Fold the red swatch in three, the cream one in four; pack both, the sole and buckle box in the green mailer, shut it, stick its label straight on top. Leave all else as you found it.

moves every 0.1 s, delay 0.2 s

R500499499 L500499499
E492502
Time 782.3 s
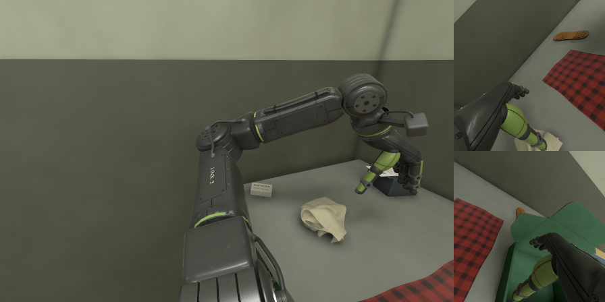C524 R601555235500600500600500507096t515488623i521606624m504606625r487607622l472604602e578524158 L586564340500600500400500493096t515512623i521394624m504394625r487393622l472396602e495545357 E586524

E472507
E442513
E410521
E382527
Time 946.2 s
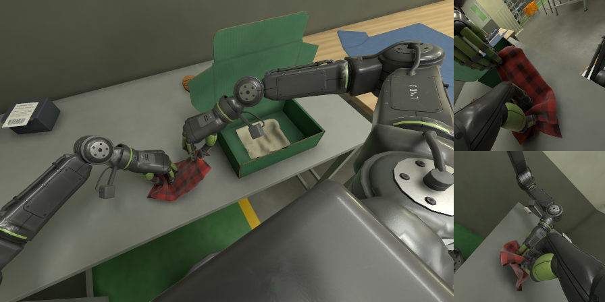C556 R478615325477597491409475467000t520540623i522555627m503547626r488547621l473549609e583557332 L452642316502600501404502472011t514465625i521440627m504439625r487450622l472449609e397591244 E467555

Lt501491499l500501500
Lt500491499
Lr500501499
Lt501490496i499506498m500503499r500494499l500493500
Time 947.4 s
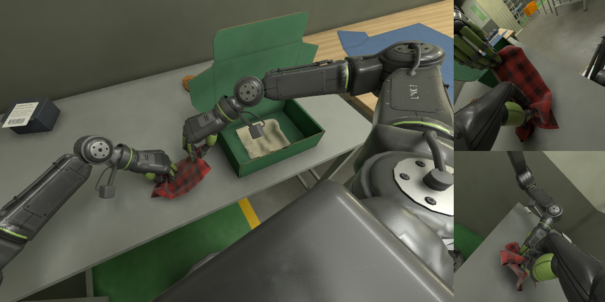C556 R478615325477597492409475467000t520540623i522555627m503547626r488547621l473549609e583557332 L452642317502600501404502472000t511455623i517440625m504440625r487446621l472444609e397591244 E467555

hold
hold
L498504500m500512495
L498505500
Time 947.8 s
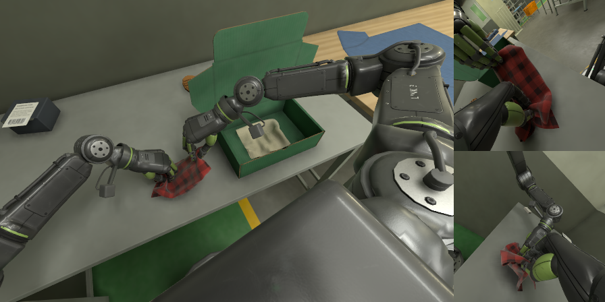C556 R478615325477597491409475467000t520540623i522555627m503547626r488547621l473549609e583557332 L452642317502600501404502472000t511455623i517440625m505440625r487446621l472444609e397591245 E467555

hold
L498505499
L497505500
hold
hold
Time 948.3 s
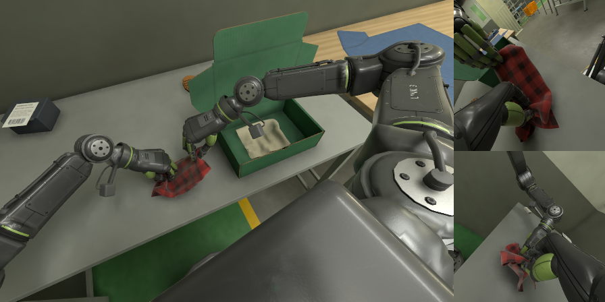C556 R478615325477597492409475467000t520540623i522555627m503547626r488547621l473549609e583557332 L452642318502600501404502472000t511455623i517440625m504440625r487446621l472444609e397591245 E467555

L498505499
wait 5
L498500499t509466480i503522491m501511496
L498495499t508468482i503520492m501510496
L498485499t508470483
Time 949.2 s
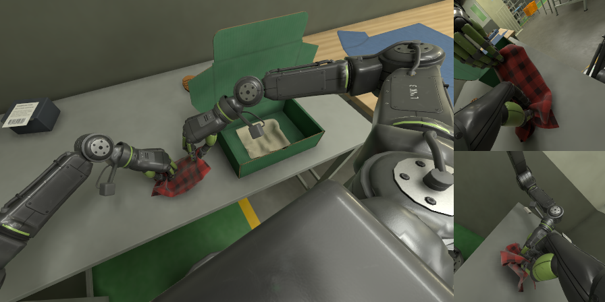C556 R478615325477597491409475467000t520540623i522555627m503547626r488547621l473549609e583557332 L452642318502600501404502472000t511455623i517440625m504439625r487446621l472444609e397591245 E467555

L499475498t507471484i502519493m500509496
L501471498t506472485i501518493
L501472498t506472486m500508497
L500478499t505473486
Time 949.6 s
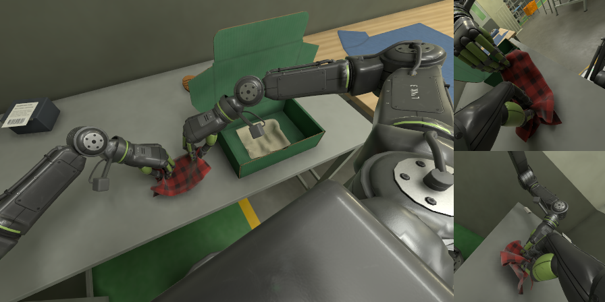C556 R479614325477597492409475467000t520540623i522555627m503547625r488547621l473549609e583556332 L451632318501600500404501472000t513455624i520440626m504440625r487446621l472444609e396587246 E467555

L500486499i500517493
L500493499
Li499517494
Lt504474487
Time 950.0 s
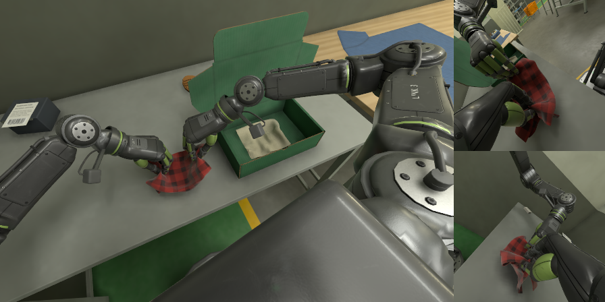C556 R479614325477597492409475467000t520540623i522555627m503547625r488547621l473549609e583556332 L451627318501600500404501472000t514455624i522440625m505440625r487446621l472444609e395585247 E467555

hold
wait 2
L499498499
R499500499 L499493498500499500500
R499502499500499501500 L498486497500498500500e495491500
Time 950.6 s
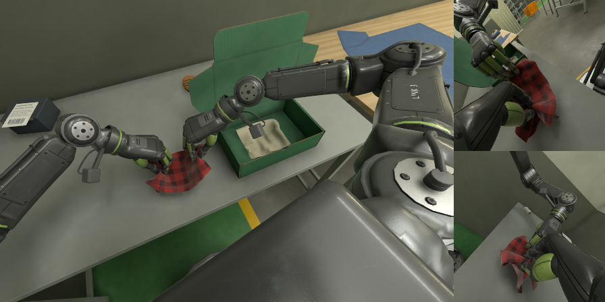C556 R479614325477597492409475467000t520540623i522555627m503547625r488547621l473549609e583556332 L451626318501600500404501472000t514455624i521440626m505441625r487446621l472444609e394584247 E467555

R500504500499498503500 L497477495500497501500
R500505501499498504500 L497469494500496501500
R499505501499498504500 L497466494500496500500
R497504499498498505500 L497465494500496500500
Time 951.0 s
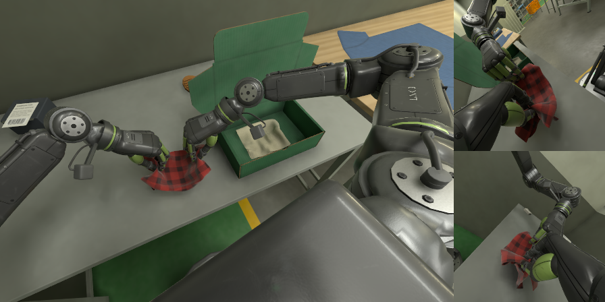C556 R478617326473596490411471465000t520540623i522555627m503547625r488547621l473549609e583558331 L450616316500600500406500467000t514455624i521440626m505441625r487446621l472444609e392580246 E467555

R495505498498498505500 L498465495500496500500
R493504498498498505500 L498464495500496500500
R493504497498498505500 L498465495500496500500
R493504496498497505500 L499467496500497500500
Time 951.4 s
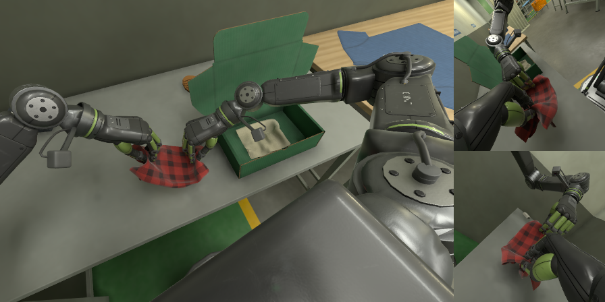C556 R476619326466593486415463463000t520540623i522555627m503547625r488547621l473549609e582563331 L449600314500600500408500461000t514455624i521440626m505440625r487446621l472444609e389573246 E467555

R494502497498498504500 L500474497500498500500
R496501498499499503500 L500482497500498500500
L499490498r500501500l500501500
hold
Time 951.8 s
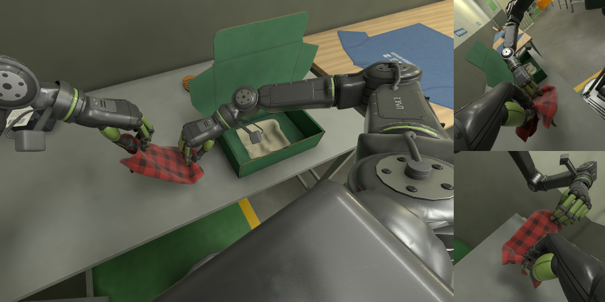C556 R473620325461590483418457462000t520541623i522556627m503547626r488547621l473549609e581566331 L449591313500600500409500458000t514455624i521440626m504439626r487446622l472444609e388568247 E467555

L499497499500500500500
hold
hold
hold
